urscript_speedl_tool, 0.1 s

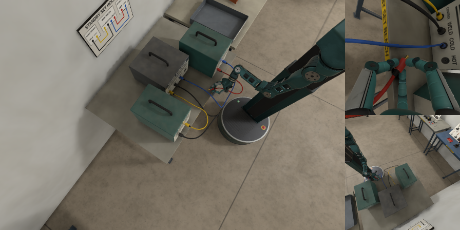R 290 1283 605, -81 58 -7, -36 -41 84, 18, tips 0 -18 151, 14 8 151, -16 9 151. Base. Camera 2102, -3 96 29, 100 3 0

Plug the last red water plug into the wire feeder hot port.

speedl(in_tool([0.076, 0.052, -0.044, -0.21, -0.20, 0.07]), a=5)
rq_move(249)
set_thumb([0.000, 0.000, 0.000])
set_index([0.000, 0.000, 0.000])
set_middle([0.000, 0.000, 0.000])
set_base([0.000, 0.000, 0.00])
